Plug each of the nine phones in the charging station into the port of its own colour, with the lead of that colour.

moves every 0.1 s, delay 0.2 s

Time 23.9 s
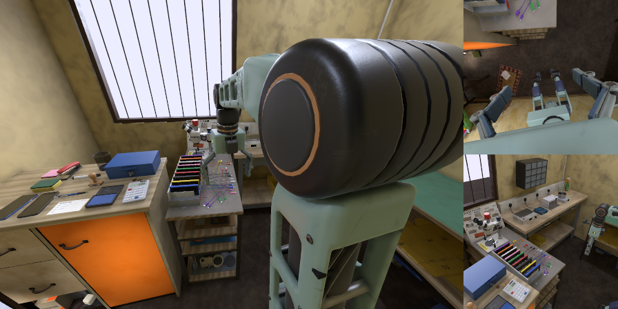C529 R498584360500600499595500531138e519507276

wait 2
B501497503
B502494505
B502491508
B503488510
B504485513
B504483515
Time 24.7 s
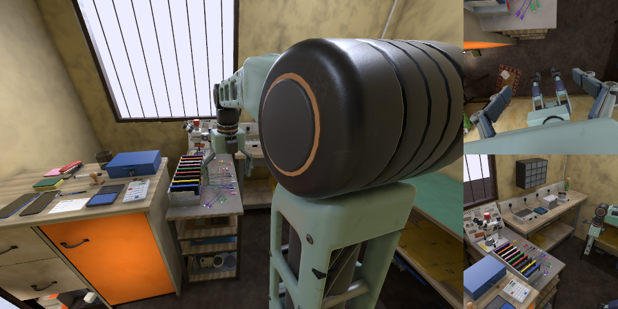C529 R498584360500600499595500531138e519507276

B505480518
B506478520
B507475522
B507473524
B508470526
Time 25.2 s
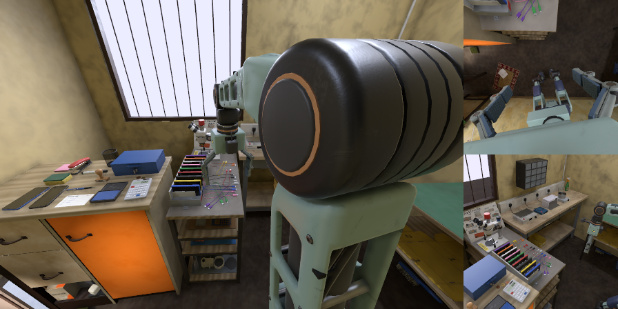C529 R498584360500600499595500531138e519507276

B508469527
B509468529
B509466530
B509465531
B510464532
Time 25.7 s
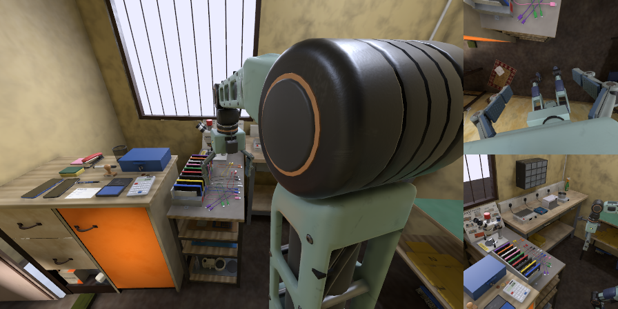C529 R498584360500600499595500531138e519507276

B511462534
B511461535
B511460535
B511461535
B511460535
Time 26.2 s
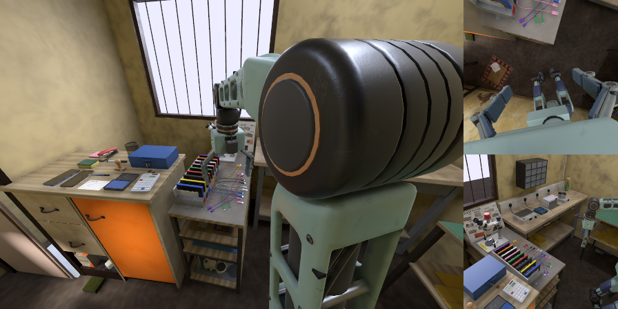C529 R498584360500600499595500531138e519507276

B511461535
B510461534
B510462534
B510462534
B510464532
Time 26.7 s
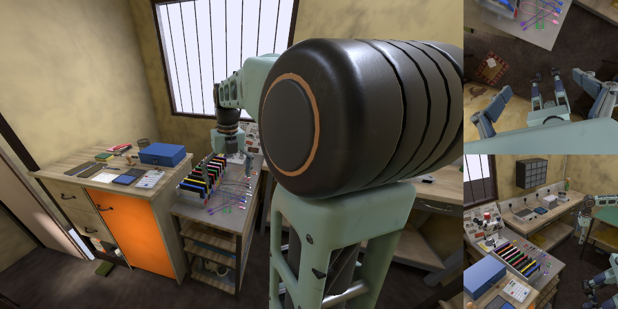C529 R498584360500600499595500531138e519507276

B510464532
B510466530
B509468529
B508469527
B508471526
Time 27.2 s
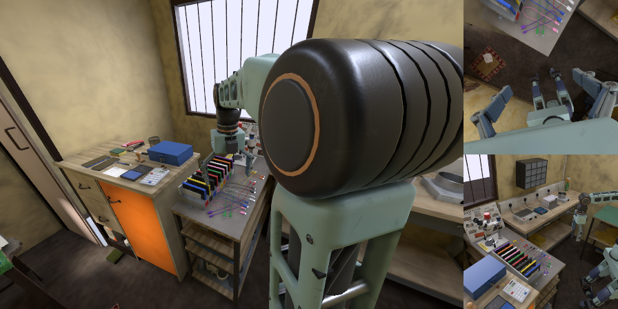C529 R498584360500600499595500531138e519507276

B507474524
B506476522
B506477520
B505480517
B504483515
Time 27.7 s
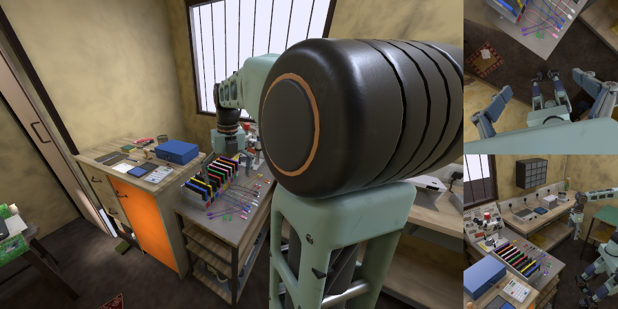C529 R498584360500600499595500531138e519507276

B504486513
B503488511
B502491508
B501494505
B501497502
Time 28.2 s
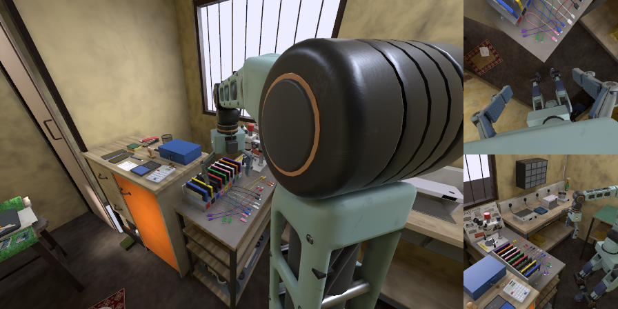C529 R498584360500600499595500531138e519507276

B501498501
B501497503
B501494505
B502490508
B503487511
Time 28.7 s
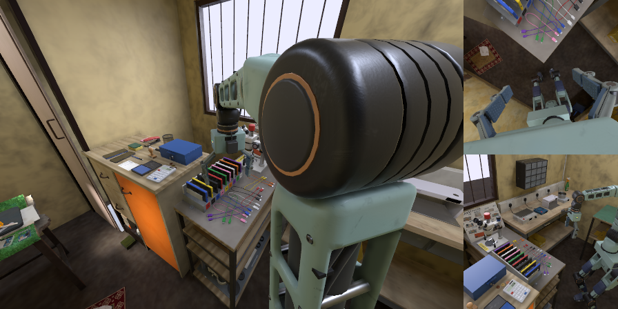C529 R498584360500600499595500531138e519507276

B504484514
B505482516
B506479518
B506476521
B506473523
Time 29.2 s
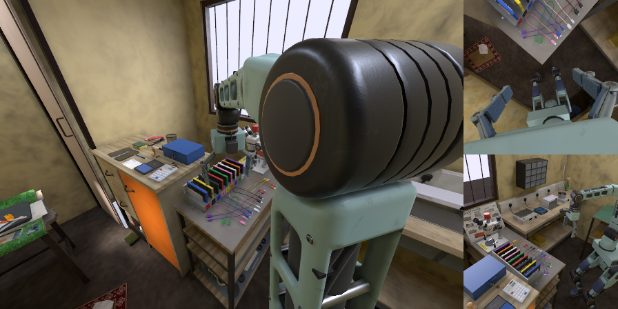C529 R498584360500600499595500531138e519507276

B507472525
B508469527
B509467528
B509466529
B509465531
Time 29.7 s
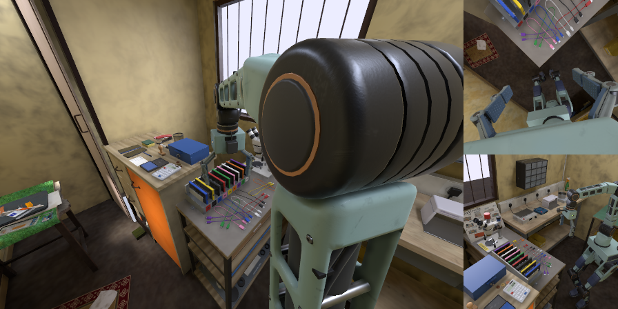C529 R498584360500600499595500531138e519507276

B510463532
B510463532
B511461534
B511461534
B510460535
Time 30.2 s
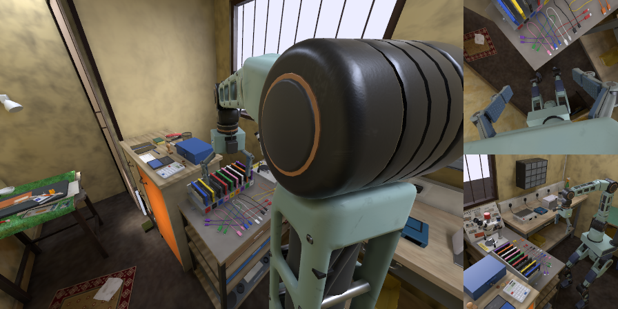C529 R498584360500600499595500531138e519507276

B510461534
B510461534
B511461533
B510462532
B510464532
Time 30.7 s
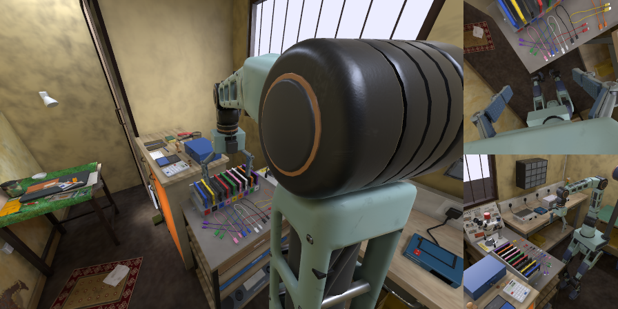C529 R498584360500600499595500531138e519507276

B509466531
B509466530
B508468527
B508469526
B507472525
